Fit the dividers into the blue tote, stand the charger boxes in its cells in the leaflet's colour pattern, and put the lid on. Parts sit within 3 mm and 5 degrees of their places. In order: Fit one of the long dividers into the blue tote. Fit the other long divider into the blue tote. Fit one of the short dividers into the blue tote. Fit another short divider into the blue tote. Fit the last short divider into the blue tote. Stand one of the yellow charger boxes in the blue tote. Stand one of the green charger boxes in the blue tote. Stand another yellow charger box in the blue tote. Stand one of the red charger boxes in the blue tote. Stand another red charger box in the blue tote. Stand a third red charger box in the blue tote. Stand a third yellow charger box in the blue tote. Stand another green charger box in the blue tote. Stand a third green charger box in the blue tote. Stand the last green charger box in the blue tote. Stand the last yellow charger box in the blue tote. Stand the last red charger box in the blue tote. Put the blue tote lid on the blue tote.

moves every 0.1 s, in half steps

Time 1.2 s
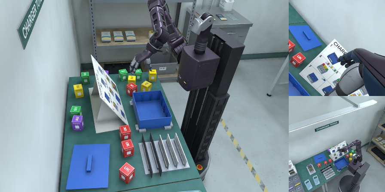C541 R504665490500600500407500464081t513490603i518589604m503590605r489590602l476588586e522606565

R501500498
hold
Ri501500500r500491501l500498501
Rm501500500r500464495l502480506
Ri502500500m502500500r502446473l505455497
Rr502457456l506449473
Rl503468461
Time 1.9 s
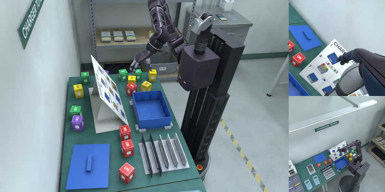C541 R504665490500600500407500464081t513490603i520589604m505590605r491536577l481543583e522606565

Rl502489471
Rl501499488
Rr500500496l501500495
Rr500501497l500501497 B498503499
Rr500501497l500501497 B494510496
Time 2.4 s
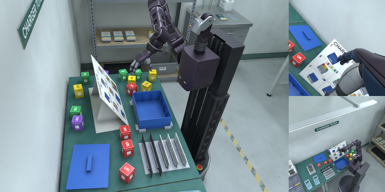C541 R504665490500600500407500464081t513489603i520589604m505590605r491533557l482532552e523606565

Rr500500499l500500499 B489519493
B483529489
B477539486
B473547483
B469553481
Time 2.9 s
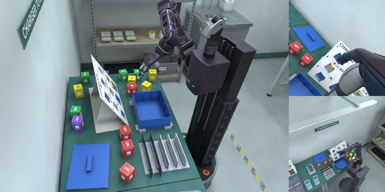C541 R517665482500600500405500468081t513489603i520589604m505590605r491534556l482533550e539605556

B467558479
B465561478
B465562477
B466560478
B467558479
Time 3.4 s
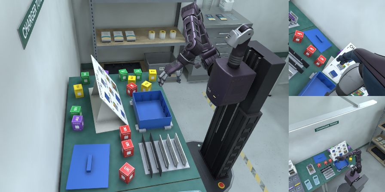C541 R541665465500600500403500475081t513489603i520589604m505590605r491534556l482533550e568606538

B469554481
B472548483
B477539486
B482531488
B487522492
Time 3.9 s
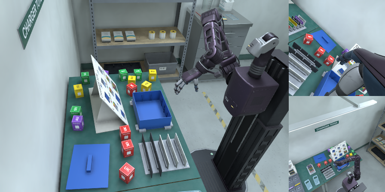C541 R558665451500600500402500481081t513489603i520589604m505590605r491534556l482533550e589606523

B494511496
hold
hold
hold
hold
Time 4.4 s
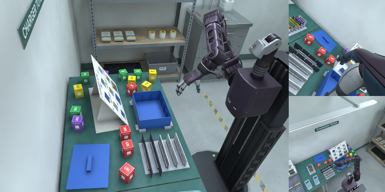C541 R559665451500600500402500481081t513489603i520589604m505590605r491534556l482533550e591606521

hold
hold
hold
R498502496t500501500i500499500m500499500
R488514486500502500500t500512501i500485501m500488500
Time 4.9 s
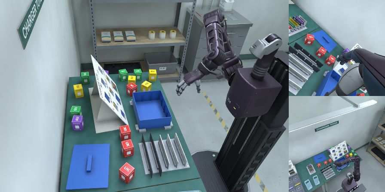C541 R560665450500600500402500481081t513490603i520588604m505589605r491534556l482533550e591606521

R473532476499504502500
R458552463499504502500t500514501i500487500m500488500
R447568454498506503500t500513500i500489500m500488500
R438584446499506504500t500513500i500488500m500488500e436548432
R434596441500504507500t500513500i500488500m500488500e422570430
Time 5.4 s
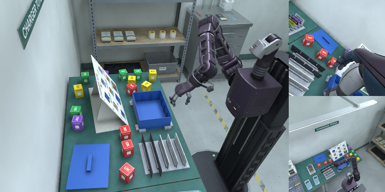C541 R549679441498600499401498486046t513510605i520567605m505570605r491534556l482533550e581612509

R435604436497502510500t500511500i500488500m500488500e422584430
R438608436496500512500t500510500i500495500m500489500e430594433
R445610436495498514500t500503500i500496500m500495500e441600435
R449612437495496514500t500503500i500498500m500496500e447608440
R459608441496494512500t500503499i500496499m500498499r500500499e457610447
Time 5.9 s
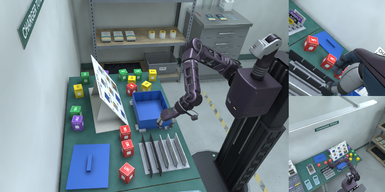C541 R533705426490599497402490485023t513521605i520556605m505557606r491534556l482533550e565635492

R468602445499492509500t501511497i499494498m500494498r500500498l500500498e467608454
R478590455499494504500t500504499i500498499m500498499r500500499l500500499e474606467
R486574465500496500500t500507498i500497499m500496499r500501499l500501499e481598479
R494552478t499495501i501503501m500502501r500500501l500500501e488572489
R497532488501500498500r500500501e495546494
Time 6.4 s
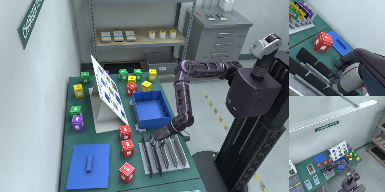C541 R527726416488599497403488481010t513529603i520552604m505552604r492534554l482533549e559659485

R500514493t500495502m500503501
hold
hold
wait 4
R504498501
hold
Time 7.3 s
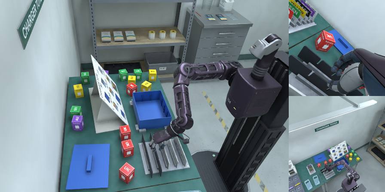C541 R527728415488599498403488481018t513524605i520554605m505555605r492534555l482533550e559662484

hold
hold
R500506500
R502516501e497520505
R502528501e494540508
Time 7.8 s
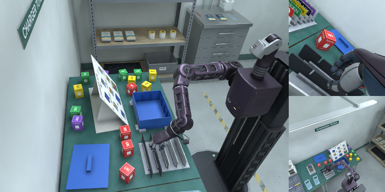C541 R527730415488599498403488481018t513524605i520554605m505555605r492534555l482533550e558663484

R502536501e494552508
R503536500e497546505
R503532500t500506500i500496500m500495500e500536503
R503522500e500526500
R503514500t500506500i500496500m500495500
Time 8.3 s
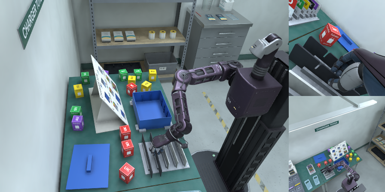C541 R527738415488599498403488481010t513529605i520551605m505551605r492534555l482533550e558673485

R503508500t500505500i500496500m500495500
Rt500505500i500496500m500495500
Rt500505500i500496500m500495500
Rt500505500i500495500m500495500
Rt500501499i500495500m500500499
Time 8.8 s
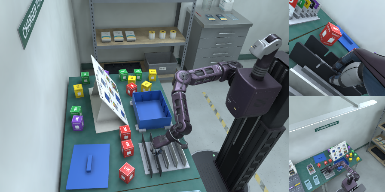C541 R527739415488599498403488481001t513533605i521546605m505546606r492534555l482533550e558674485

Rt500504499i499497500m500498499
Rt501516494i498496498m499493497r500500499l501500499
Rt503527488i497491495m499488494r500500497l501500498
Rt504533482i496486492m499485491
R501494498l501500498
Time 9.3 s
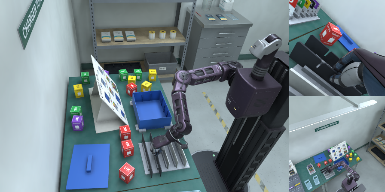C541 R527739415488599498403488481000t512535605i519545605m505545606r492534553l482533548e558674485

R501486498t504530483m499484491r500500498l501500498
R501468498r500500498
R502448501r500500498l500500498
R502426504e497450510
R500406507r500500498l500500498e502420511
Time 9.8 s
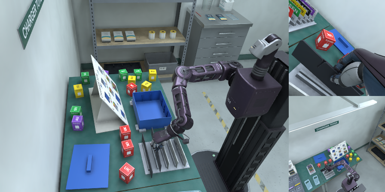C541 R527727416488599497403488481000t512536604i518546605m504545606r492533550l482533545e557668487

R499404526e502412528
R494418557e495436563
R489444588t505529484i498485493r500501498l500501499e489466591
R485468603e490484603
R484488609e496488608
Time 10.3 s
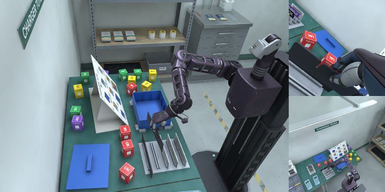C541 R524712434488599497403488481000t513535605i524543604m504545606r492534548l482534544e556654503

R485496610t503531483i494489495m500484490r500501499l500501499e502494610
R484498612e510498610
R485498610e518496606
R485500610e524498603
R485500610t505531483i494488494r499501500l500501500e532502604
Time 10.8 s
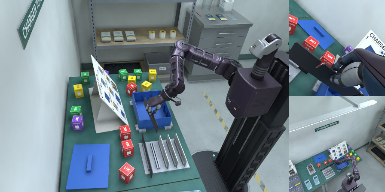C541 R520712462488599497403488481000t512535605i522544605m504545606r492535547l482535543e559653530

R486500608e537510600
R486498608e542508592
R487498601t504529484i501483493m500486492
R488502585i502482492m500488493
R490510569
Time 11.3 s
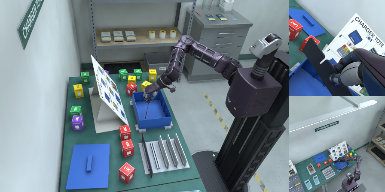C541 R517712487488599497403488481000t515536605i520547606m505543605r491536547l482535543e569656552

R494518550t500529484i498482491
R496522529i496485493
R499522512
R500514503
hold
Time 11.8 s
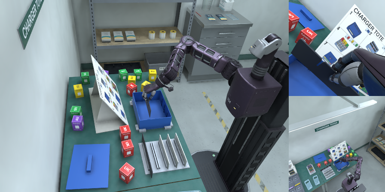C541 R516717492488599497403488481000t514535605i522545605m505544605r491536547l482535543e573659558

hold
hold
R501502498507496497500
R501504498512490494500
R501510498509492494500
R504518498e496498495
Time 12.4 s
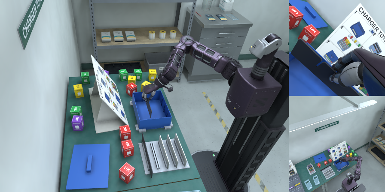C541 R516718493491600502403492476000t514535605i522545605m505545605r491536547l482535543e572659556

R503524500
R501522498
R501520498
R501516498
R501512498t500530483
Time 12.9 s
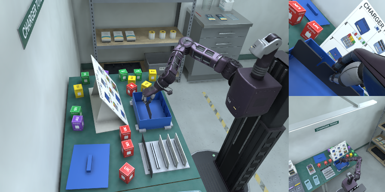C541 R516723493492600502403492476000t514535605i522545605m505545605r491536547l482535543e571661556

R501508498
R503504500
hold
hold
hold
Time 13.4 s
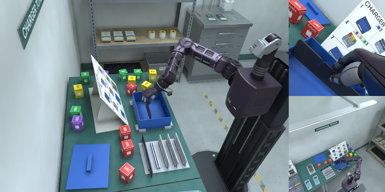C541 R516725493492600502403492476000t514535605i522545605m505545605r491536547l482535543e571661556

R502510497
R502522497
R501532498
R501536498
R501536498
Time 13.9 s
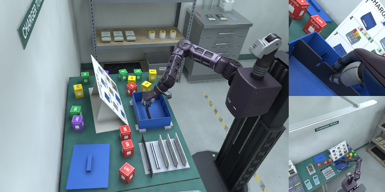C541 R516731493492600502403492476000t514535605i522545605m505545605r491536547l482535543e570665555

R502532497
R503528500
R503524500t499530484i495485493
R503518500
R501512498t499523489i497488495m499489494
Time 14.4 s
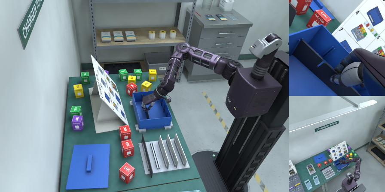C541 R516738492492600502403492476000t512535605i515545605m505545606r491536547l482535543e569669554

R500508500t501508497i504495498m500496498
R502506501t502499500i506501500m500501500
Rt502497500i504503500m502503500
Rt501496500i502505500m501505500
Rt500491499i501509499m501508499r500500501l501498502
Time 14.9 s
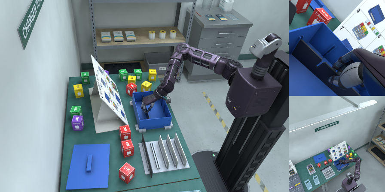C541 R516739493492600502403492476005t514531605i522549605m505549606r491536547l482535543e569670554

Ri499506500m501506500r500499505l500499502
Rt499495500i499502501m500503500r500500504l500499504
Rt499499500i499499501r500499503l500499502
R501496498r500500502l501498503
R501488498l501499503
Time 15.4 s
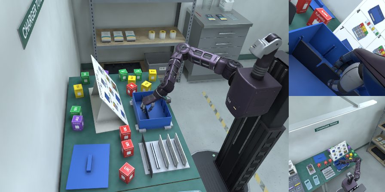C541 R516739493492600502403492476015t513525604i521553606m505553605r491534552l482533547e569669554

R501476498t500498500i499502500m500502500r500500502l501500503e502478501
R501452498e505464503
R502432494r500500502l500500501e508458506
R502422470e497462488
R503426441
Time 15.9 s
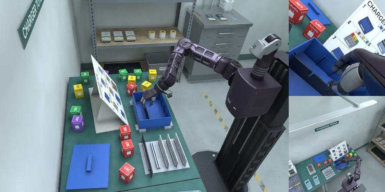C541 R516727491491600502403492477019t513523604i520555606m505555605r491535555l482533550e569662554

R502450408500500500500r500499501
R501474388499502502500
R501490378e453490400
R504496377497502500500e460494395
R504498377496502502500e466500392
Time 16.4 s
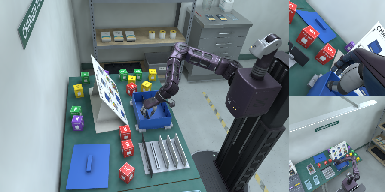C541 R516720461491600501403492478019t513523604i520555606m505555605r491534556l482533550e559658533

R505500380e474510393
R502500381498502503500e482508391
R503500379498502503500e490510387
R504500377e498512386
R503502382498502503500e506516391
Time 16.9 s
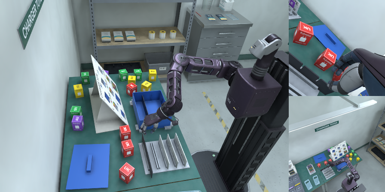C541 R516720431490599499403490480019t513523604i520555606m505555605r491534556l482533550e555660505

R502510394
R504518409498502503500
R503528434498500503500
R503534455
R500530480e504536483
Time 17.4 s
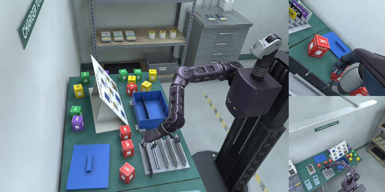C541 R516726413488599498403488481019t513523604i520555606m505555605r491534556l482533550e558667484

R500522493e501530496
Re495520504
hold
hold
hold
R503508500
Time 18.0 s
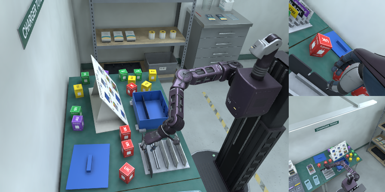C541 R516728413488599498403488481019t513523604i520555606m505555605r491534556l482533550e558671484

R503516500e500522503
R503528500e502534501
R502536501e502544504
R503536500e504542505
R503532500t500505500i500494500m500495500e504538501
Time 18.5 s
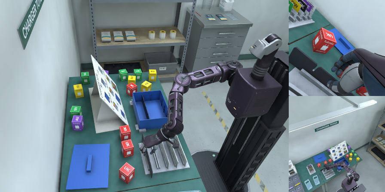C541 R516735413488599498403488481019t513523604i520555606m505555605r491534556l482533550e558680484

R503520500e504528501
R503514500i500493500m500495500
R502508501t500504500i500493499m500494500
Rt500504500i500493500m500495500
Rt500504500i500494500m500494500
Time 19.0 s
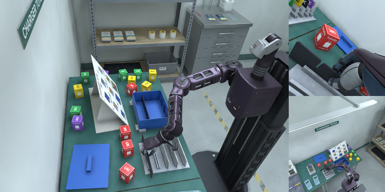C541 R516739413488599498403488481004t513530604i520545606m505547606r491534556l482533550e559684484

Rt500504500m500495499
Rt500505498i499495498m500498498
Rt502516493i498491496m500494496r500500498l500500499
Rt503526486i496486493m499489493l501500498
Rt504529485i495485493m499488493r500500497
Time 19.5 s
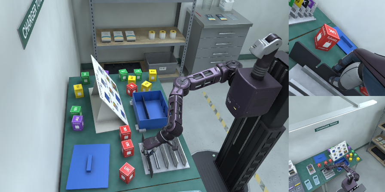C541 R516739413488599498403488481000t513533604i521543605m506543604r491534554l482533549e559684484

Ri495484492l501501498
R504492498t504527486r500500498l501500498
R503484500r500500498l500500498e499504502
R501468498r500500498l500500498e498496503
R502448501e494478508
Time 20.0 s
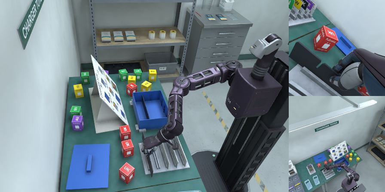C541 R516736413488599498403488481000t512533604i520543606m504543604r492533551l482533546e559684485

R503426507500498500500r500500498l500500498e488446516
R508412520500494500500e484422533
R512414548500486500500
R519430577500478500500r500501498l500501499e481432599
R521454598500480500500e488438617
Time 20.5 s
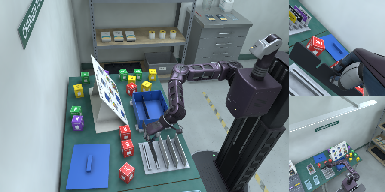C541 R518717421488599497405487472000t512533604i519543606m504543604r492534549l482533544e555668497

R522470610501486498500e497450621
R521482611e506468615
R522490614501500498500
R520494613501506498500
R520498613501508498500
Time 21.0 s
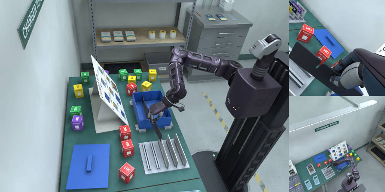C541 R523713446488599496406487467000t512533604i519543606m504543604r492534548l482534543e557661526

R519500614501510498500e533498605
R520500613501510498500e542496603
R518498612501510498500e548502598
R520500610501510498500e557506600
R519500604500510500500e561508593
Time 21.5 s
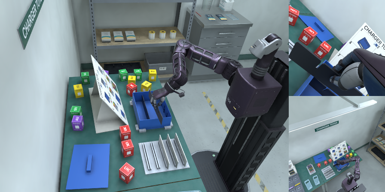C541 R527712477488599497404488476000t512533604i519543606m504543604r492534548l482534543e567661551

R516502590500508500500e559510576
R511506574502506501500
R509516556503504500500
R507522535501504498500
R503520512
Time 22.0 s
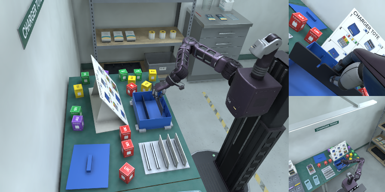C541 R530715494488599497403488480000t512533604i519543605m504543604r492534548l482534543e579664565

R502514501t504527486i496483492m500489495r500501499l500501499
hold
hold
hold
R500500497502500501500
R498504496503502502500
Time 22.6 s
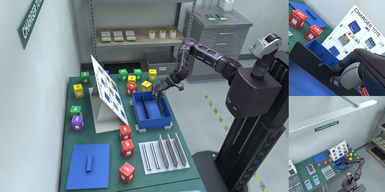C541 R530717495488599498403488481000t512533604i519543606m503543605r492535547l482535542e579665565

R500512497
R501520498
R503526500m501489493r500501500
R501524498
R501520498
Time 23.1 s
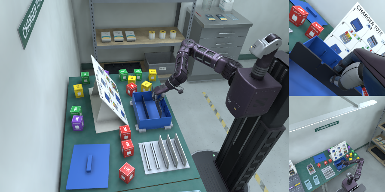C541 R530722495487599499402487482000t512533604i519543606m503543605r492536547l482535542e578668564

R501516498
R501512498
R501510498
hold
hold
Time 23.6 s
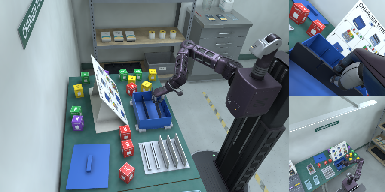C541 R530725495487599499402487482000t512533604i519543606m502543605r492536547l482535542e577669564

hold
R503494500
R503488500
R500488500
R500492497500498500500
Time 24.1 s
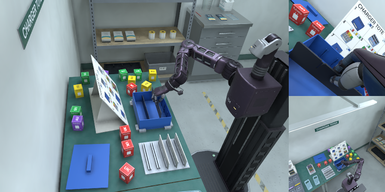C541 R530723495487599499402487482000t512533604i519543606m502543605r492536547l482535542e578669564

R500500497
R501506498
R503510500t503527486i496482491
R503510500
hold
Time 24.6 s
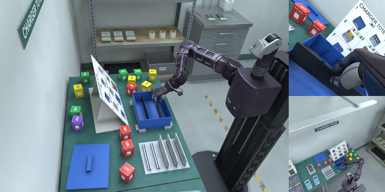C541 R530725495487599499403487481000t512533604i519542606m502543605r492536547l482535542e578669564

hold
hold
R500492500
R500486500
R501482498e504486505
R501484498e502486501
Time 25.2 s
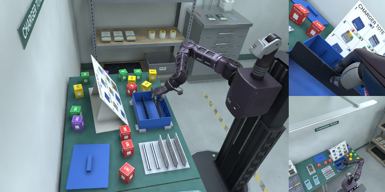C541 R530723495487599499403487481000t511533604i519542606m502543605r492536547l482535542e578668564

hold
hold
hold
hold
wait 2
R502498497
